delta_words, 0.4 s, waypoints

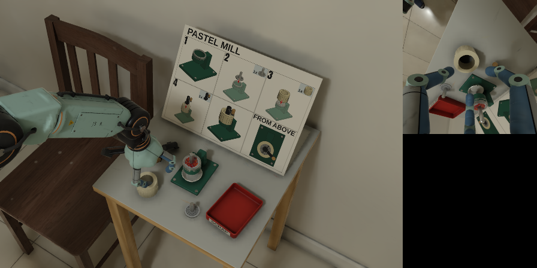R -127 1040 698, 13 99 11, 45 -16 88, 67, tips 0 -42 146, 36 20 146, -36 21 146. Base. Camera 1128, 0 79 62, 100 0 0

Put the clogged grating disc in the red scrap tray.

R right 30 up 23 away 5 tipaway 16 cw 31 tipright 4 close 1t500500500i501500500m499501500 B499500500
